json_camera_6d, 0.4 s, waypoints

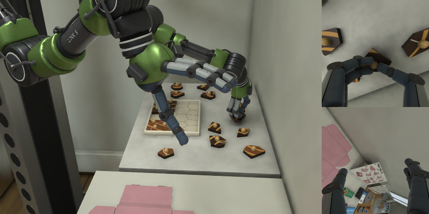R 66 8 552, 71 67 -20, 40 -62 -67, 126, tips 0 -75 146, 12 74 147, -12 74 147. L 306 34 1316, 2 89 45, 68 -34 65, 5, tips 0 11 128, 12 -12 131, -12 -10 130. Base. Camera 687, -4 -88 -47
{"right": {"position": [0.066, 0.008, 0.552], "rotation": [0.575, -0.399, 0.715, 0.402, -0.623, -0.671], "gripper": 0.126, "thumb": [0.000, -0.075, 0.146], "index": [0.012, 0.074, 0.147], "middle": [-0.012, 0.074, 0.147]}, "left": {"position": [0.306, 0.034, 1.316], "rotation": [-0.732, -0.292, 0.615, 0.681, -0.340, 0.649], "gripper": 0.005, "thumb": [0.000, 0.011, 0.128], "index": [0.012, -0.012, 0.131], "middle": [-0.012, -0.010, 0.130]}, "base": [0.000, 0.000, 0.000]}

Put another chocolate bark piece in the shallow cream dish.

{"right": {"position": [0.065, 0.008, 0.551], "rotation": [0.575, -0.399, 0.714, 0.401, -0.623, -0.671], "gripper": 0.126, "thumb": [0.000, -0.075, 0.146], "index": [0.012, 0.074, 0.147], "middle": [-0.012, 0.074, 0.147]}, "left": {"position": [0.247, 0.007, 1.309], "rotation": [-0.855, -0.212, 0.474, 0.519, -0.392, 0.760], "gripper": 0.000, "thumb": [0.000, 0.009, 0.127], "index": [0.012, -0.009, 0.129], "middle": [-0.012, -0.008, 0.128]}, "base": [0.000, -0.001, -0.001]}
